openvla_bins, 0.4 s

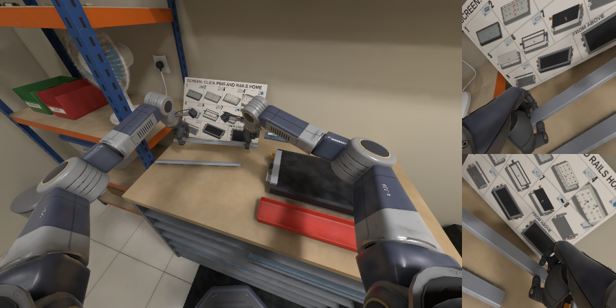R 72 -39 697, 1 80 60, 7 -60 80, 12, tips 18 28 107, 18 65 107, 7 45 63, -10 43 56, -22 41 51. L -213 -53 715, 0 84 54, -7 54 -84, 11, tips 17 -29 106, 18 -64 106, 6 -45 62, -10 -43 56, -22 -42 51. Base. Camera 513, 0 -73 -68

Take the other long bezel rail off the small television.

88 151 149 119 122 122 0 128 128 128 128 128 128 128 128 128 128 128 128 128 128 128 87 157 142 118 123 123 0 128 128 128 128 128 128 128 128 128 128 128 128 128 128 128 128 128 128
